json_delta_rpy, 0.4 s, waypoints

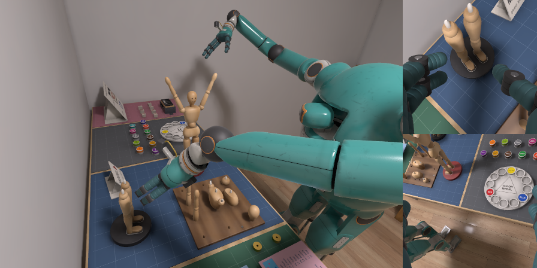R 442 -500 419, 43 61 -67, 61 -74 -28, 126, tips 0 -75 146, 12 74 147, -12 74 147. L 669 217 190, 63 -24 -74, -51 -85 -16, 49, tips 0 33 146, 12 -32 147, -12 -33 147. Base. Camera 580 623 584, -6 -87 -49, -100 5 4

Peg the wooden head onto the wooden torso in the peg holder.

{"left": {"position": {"x": -145.9, "y": -24.9, "z": -12.9}, "rotation": {"roll": -4.1, "pitch": 2.3, "yaw": 27.9}, "thumb": {"thumb_x": 0.0, "thumb_y": 0.2, "thumb_z": 0.0}, "index": {"index_x": 0.0, "index_y": -0.9, "index_z": -0.1}, "middle": {"middle_x": 0.0, "middle_y": -0.1, "middle_z": -0.1}}, "base": {"forward": 0.0, "left": 0.1, "turn_left": 0.0}}
